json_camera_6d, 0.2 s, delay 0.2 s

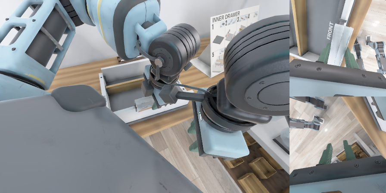R 119 102 269, 0 62 78, 15 -77 62, 32. L 27 14 385, -12 47 88, 36 84 -40, 39. Base. Head 41 52. Camera 444, 0 -62 -78
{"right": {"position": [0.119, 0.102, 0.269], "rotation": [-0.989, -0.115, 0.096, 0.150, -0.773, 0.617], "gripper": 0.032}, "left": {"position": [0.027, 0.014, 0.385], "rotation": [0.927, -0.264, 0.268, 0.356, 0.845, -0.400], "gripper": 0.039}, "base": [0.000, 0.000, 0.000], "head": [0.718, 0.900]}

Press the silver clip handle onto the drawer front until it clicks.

{"right": {"position": [0.118, 0.102, 0.269], "rotation": [-0.989, -0.115, 0.096, 0.150, -0.773, 0.616], "gripper": 0.032}, "left": {"position": [0.029, 0.019, 0.388], "rotation": [0.938, -0.235, 0.256, 0.325, 0.852, -0.411], "gripper": 0.000}, "base": [0.000, 0.000, 0.000], "head": [0.718, 0.899]}
